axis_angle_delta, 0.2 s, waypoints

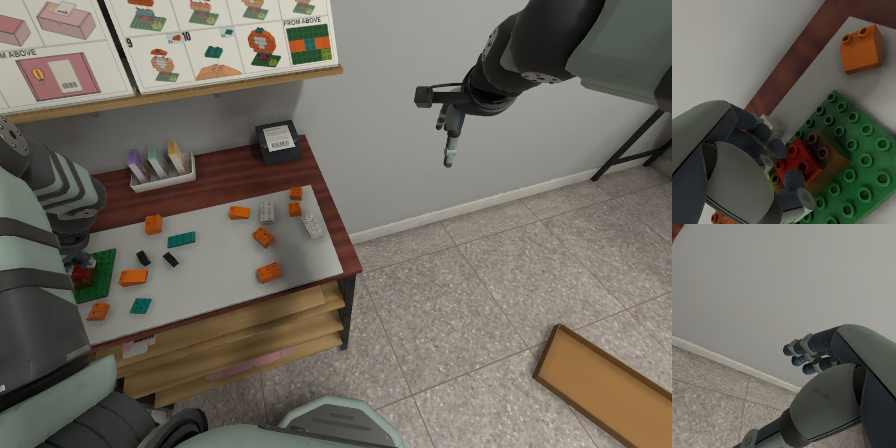R 549 -116 1104, 0 0 -100, 100 0 0, 81, tips 13 -10 103, 18 89 104, 3 90 105, -11 90 102. L 346 608 842, -1 1 -100, 43 -90 -1, 7, tips 15 -26 90, 15 -53 91, 5 -37 62, -8 -34 55. Base. Camera 128 11 1399, 60 8 -79, 14 -99 0

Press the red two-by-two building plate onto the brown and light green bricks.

right position: 0.0 0.0 0.0; rotation: -0.70 0.72 0.00 0.1
left position: -0.1 0.0 -0.8; rotation: -0.95 0.30 0.07 0.3; gripper: 0.6; thumb: 0.0 -0.1 0.1; index: 0.0 0.0 0.0; middle: 0.0 0.0 -0.1; ring: 0.0 0.0 -0.1
base: 0.0 0.0 0.0
